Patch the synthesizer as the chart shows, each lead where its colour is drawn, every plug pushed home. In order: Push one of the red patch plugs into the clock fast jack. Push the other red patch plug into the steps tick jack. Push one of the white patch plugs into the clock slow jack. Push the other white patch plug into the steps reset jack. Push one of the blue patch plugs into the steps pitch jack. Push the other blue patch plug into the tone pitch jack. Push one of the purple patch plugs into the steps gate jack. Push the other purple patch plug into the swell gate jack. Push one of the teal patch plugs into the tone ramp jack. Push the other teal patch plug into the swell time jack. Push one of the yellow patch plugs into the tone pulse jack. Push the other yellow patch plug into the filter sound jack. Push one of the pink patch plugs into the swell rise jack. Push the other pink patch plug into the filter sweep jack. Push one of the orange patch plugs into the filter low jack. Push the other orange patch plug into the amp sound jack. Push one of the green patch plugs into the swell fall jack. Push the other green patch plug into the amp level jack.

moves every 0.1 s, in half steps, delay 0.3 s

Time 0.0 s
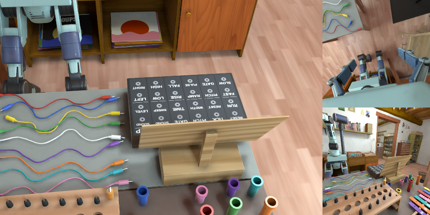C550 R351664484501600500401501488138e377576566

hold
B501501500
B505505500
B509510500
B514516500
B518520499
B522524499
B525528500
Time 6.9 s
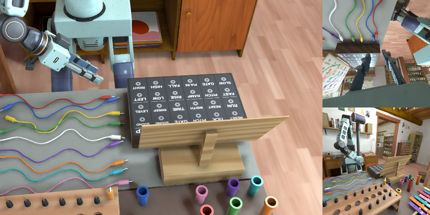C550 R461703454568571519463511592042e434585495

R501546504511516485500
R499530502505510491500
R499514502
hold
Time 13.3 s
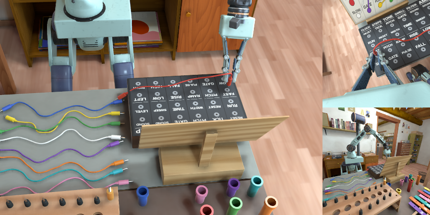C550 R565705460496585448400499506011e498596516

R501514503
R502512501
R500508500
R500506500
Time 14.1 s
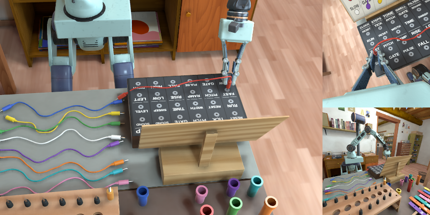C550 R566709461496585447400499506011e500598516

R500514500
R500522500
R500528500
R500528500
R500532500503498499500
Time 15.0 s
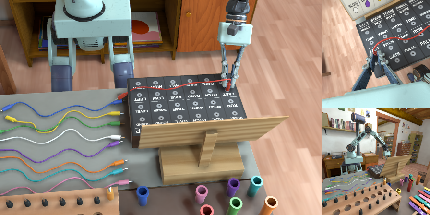C550 R565712461497584446400500506011e502599516

R500506500504500501510
R500504500504500501509
hold
R498498499
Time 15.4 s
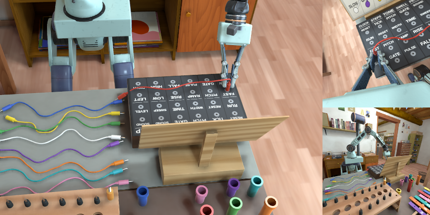C550 R565712461497584446400500506011e501599516

hold
R499492504
R499484510
R497470518502494501500
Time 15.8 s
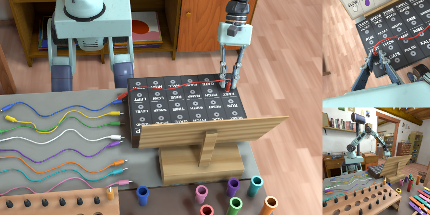C550 R565712461497585448400500506020e501599516

R490458524505490504500
R475448526510484507500
R458448527513476510500
R437452520515472511500
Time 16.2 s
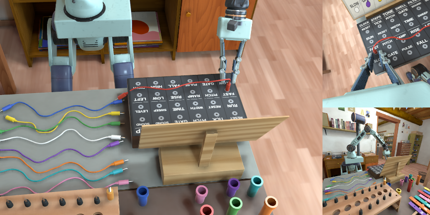C550 R565707464498586448400499503020e499596517

R421462511515472511500
R411476502515472511500
R407486496513474510500
R404492493512476510500
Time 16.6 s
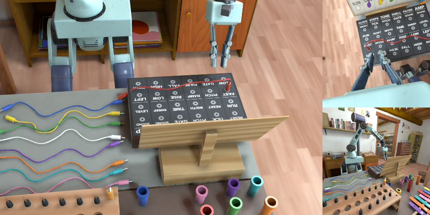C550 R554697469500590457402493484020e485587517

R404498491510478509500
R403504489508476509500
R403506489507476511500
R405508487507476511500
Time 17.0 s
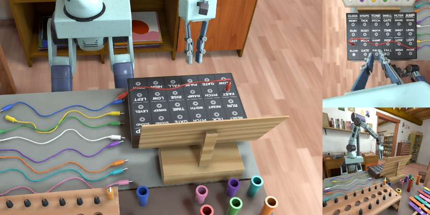C550 R534694468502594465407489464020e467579520

R405512487509474511500
R414514488509474511500
R428514490507474511500
R449510495505480510500
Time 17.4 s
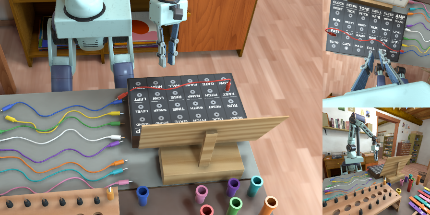C550 R513695465502596471416486447020e455576525

R470506497504486508500
R486504498
hold
hold
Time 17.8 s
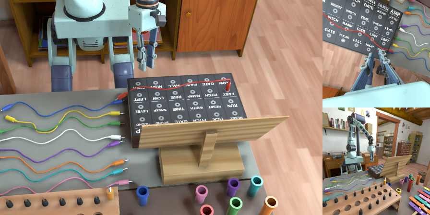C550 R499698464501597476428484433020e450575528

R500500500
R498500499500498500524
R494500494503494503500
R488502486507486504500
R477506472515476507500
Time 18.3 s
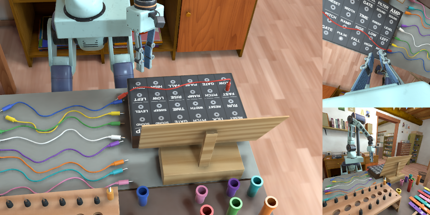C550 R498698463500597477429483431020e450575528

R468508463520466510500
R460514454523456513500
R458520453527450515500
R459526456529446515500
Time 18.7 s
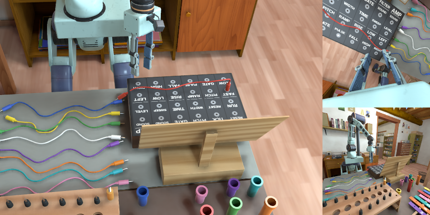C550 R495699460499598482437486423044e451575525

R464530462529446515500
R473528473525452514500
R481526480522460511500
R491518489514470509500
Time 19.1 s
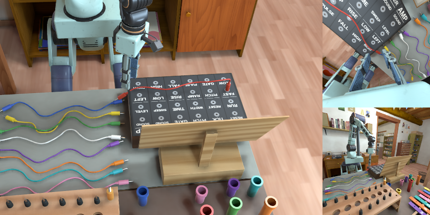C550 R486702451492600501470499405044e456579509

R495512494509482505500
R498504499503492503500
hold
R502500501
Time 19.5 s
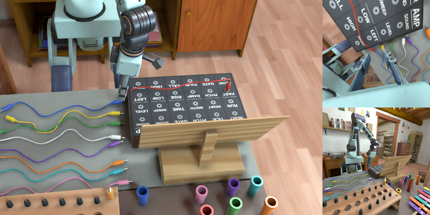C550 R482708446482597514499514401044e460586496

hold
R500502500498500499477
R499504504496498499500
R497508510494498498500
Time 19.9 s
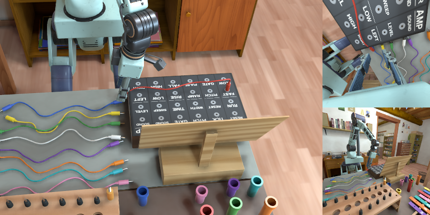C550 R482708446480597515503516401044e461586494

R495516517489496496500
R493522523485494495500
R495526524485496495500
R498530518487496496500
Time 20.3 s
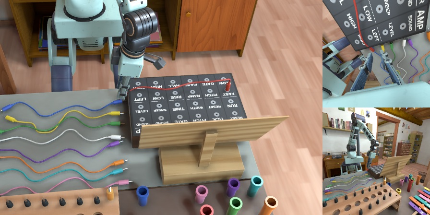C550 R482710447480597512504513401021e460586496

R503528509
R507522504
R506518502500500500500
R504512501
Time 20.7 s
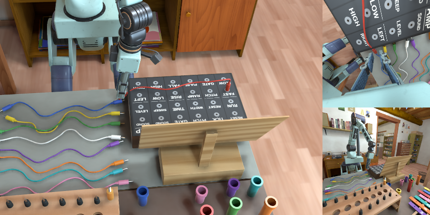C550 R480715451483599501508502400021e459583501

hold
hold
hold
R500500500500500500479
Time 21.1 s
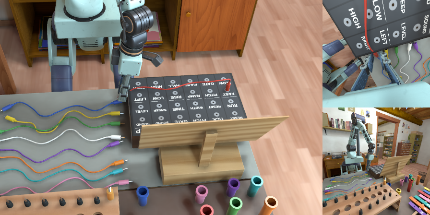C550 R482719452484599500508501400021e461584500

hold
hold
hold
hold
hold
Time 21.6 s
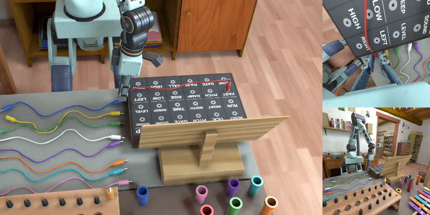C550 R482719452484599500508501400012e461584499

R500498500
R500490500
R503480499499500496500
R510462495499502489500
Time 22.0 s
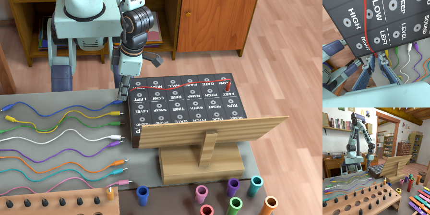C550 R482719452484599500508501400011e461584499

R523446493499504483500
R540438487501504475500
R554438481501504471500
R571444474501504469500
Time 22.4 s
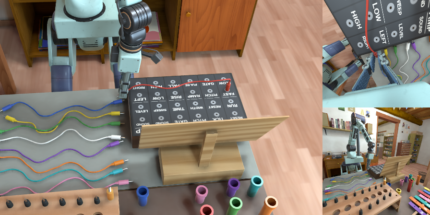C550 R482715451487599499507500400011e458582503

R582456473501504471500
R591470470500504473500
R595478471499504475500
R595486471501504475500
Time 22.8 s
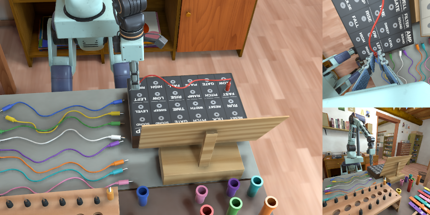C550 R494702448507600500504499400011e453579508

R597492470499504475500
R597502470500504473500
R596506473499504470500
R594516473499504468500
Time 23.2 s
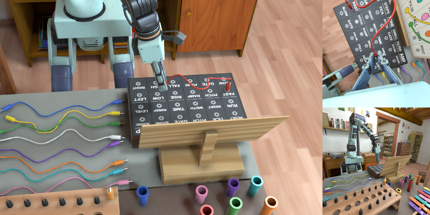C550 R514696441526597500501500400011e455582502

R591526476500504466500
R582532479500504466500
R565532485499504470500
R545528491499504477500
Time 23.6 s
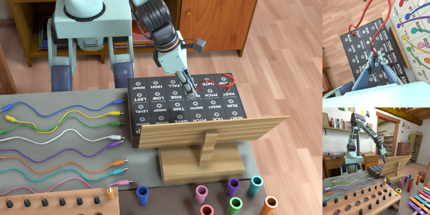C550 R536697435545589499498500400011e457587492

R526520496499504483500
R511510499
hold
hold
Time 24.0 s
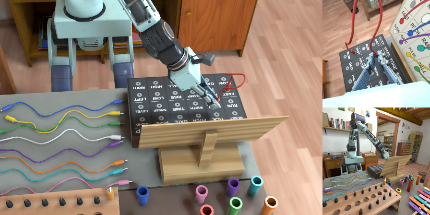C550 R551704432563578498495501400011e454596479

hold
hold
hold
R500504500499500497500
R498508499499500496500
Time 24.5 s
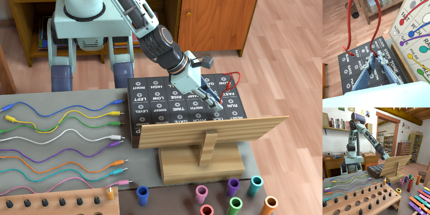C550 R552705431565576497494501400011e452598476

R498512499
R500512500501500498500
R499512502
R498512499
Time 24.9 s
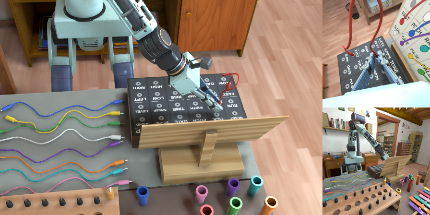C550 R552706431567574497494500400011e451598475

R500508500
R500508500e504502499
Re504500499
hold
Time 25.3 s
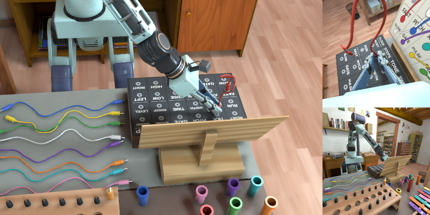C550 R552708431567574497494501400011e450600473

hold
hold
R500508500
R500514500
R500520500
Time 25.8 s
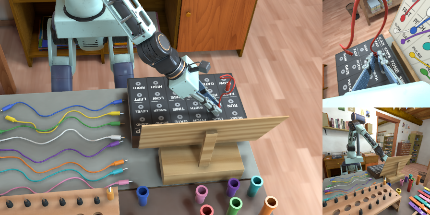C550 R552709431567574497494500400011e450601472

R500524500
R500526500
R500526500
hold
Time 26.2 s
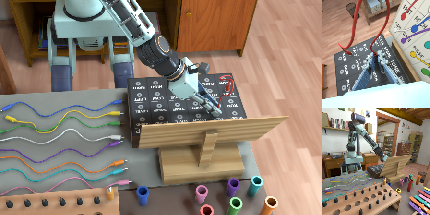C550 R552710431568573496494500400011e450602471

hold
R500512500
R499504502501500503510
R499502502501500503509
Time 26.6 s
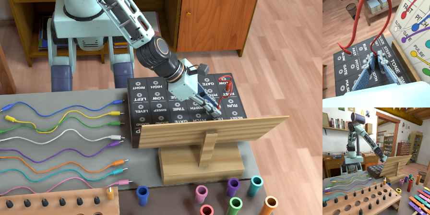C550 R552711431568573496494500400011e449603470

hold
hold
hold
R494494498
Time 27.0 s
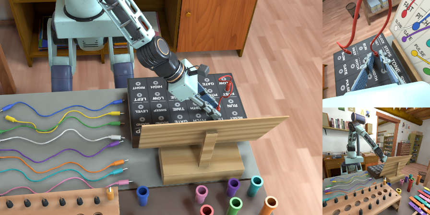C550 R552712432568574497494501400020e449603470

R487486500
R479476500506506502500
R473470500513512506500
R465466499524522510500
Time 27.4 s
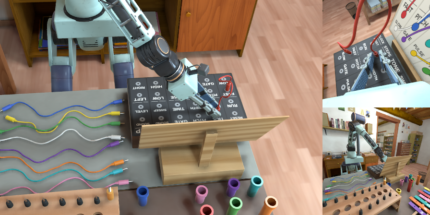C550 R551711431567574497494501400020e449602471

R459464498534532513500
R456466495537540516500
R452472493541544517500
R448478492541546517500
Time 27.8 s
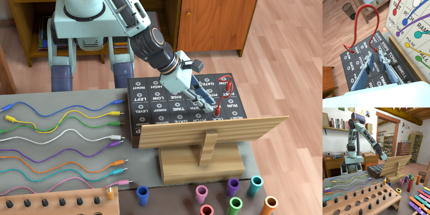C550 R544704431563577499481514403020e450596478

R442480490539548516500
R437482489535552515500
R433488487534554513500
R433492487534554511500
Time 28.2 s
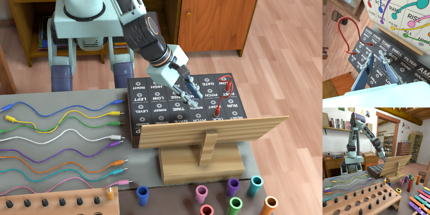C550 R533698430554584504448536422020e455590487

R429494486535556509500
R427498486534556506500
R426504483532556504500
R429508484532554499500
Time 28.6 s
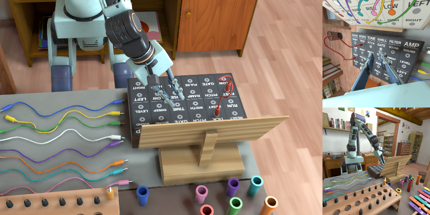C550 R518695427548588506420546460020e455587491

R429510484532556497522
R431514485533556496500
R433518486532554491500
R437522487533554489500
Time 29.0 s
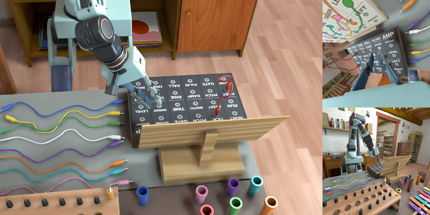C550 R503696424549587507413549509020e452587490

R441524488533552487500
R449530490536550484500
R451534489537550482500e475530461
R457536491538548480500
